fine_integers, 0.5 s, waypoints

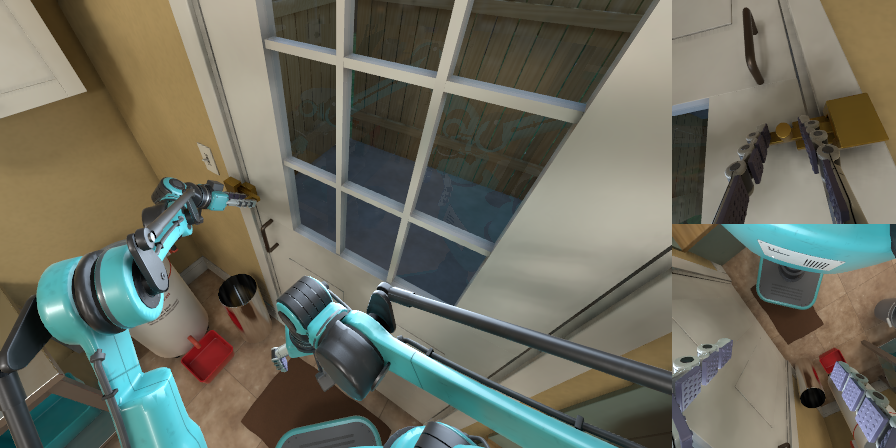R 257 -3 1146, 0 0 -100, 0 100 0, 116. L 786 160 1165, 54 -54 -64, 71 71 0, 39. Camera 53 -13 1791, 67 -12 -73, -17 -98 0
25716,-256,114590,-6,-31401,21,11600,78627,16040,116496,8810,21303,-4129,3853

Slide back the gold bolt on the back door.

25732,-252,114583,-9,-31407,12,11600,78679,15986,116471,8808,21301,-4123,0
